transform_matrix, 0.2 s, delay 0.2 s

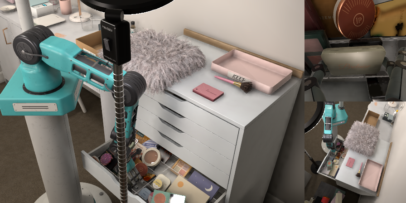R 342 -73 46, 10 14 -98, 71 -71 -3, 91, tips 0 -56 122, 19 75 117, 0 50 124, -19 75 117. Camera 442 -1106 1193, 1 82 -58, 100 -1 0
matrix: 0.701 0.706 0.102 0.342 0.692 -0.708 0.141 -0.073 0.172 -0.029 -0.985 0.046; gripper: 0.091; thumb: 0.000 -0.056 0.122; index: 0.019 0.075 0.117; middle: 0.000 0.050 0.124; ring: -0.019 0.075 0.117

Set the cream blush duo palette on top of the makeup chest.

matrix: 0.702 0.705 0.104 0.350 0.692 -0.709 0.138 -0.069 0.171 -0.024 -0.985 0.083; gripper: 0.076; thumb: 0.000 -0.045 0.123; middle: 0.000 0.037 0.125
